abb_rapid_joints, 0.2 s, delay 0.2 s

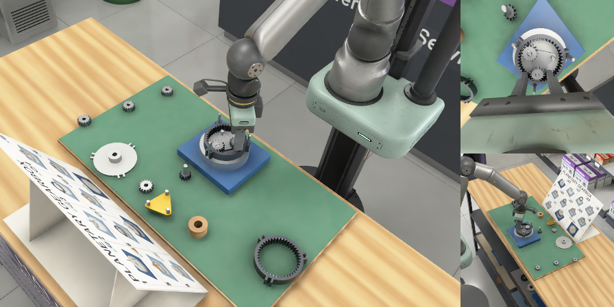R joints -15 20 -27 119 13 45 22, 461 -62 95, -1 1 -100, -67 -74 0, 39. Torso joints 503. Camera 1027 360 866, -51 -40 -76, -68 73 8
MoveAbsJ [-14.6,19.6,-26.9,118.6,12.7,45.0,22.3], vmax, fine, tool0;
g_MoveTo 39.1;
Set_torso [502.7];

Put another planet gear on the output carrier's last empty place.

MoveAbsJ [-13.9,19.9,-26.8,116.2,12.4,47.1,20.8], vmax, fine, tool0;
g_MoveTo 46.1;
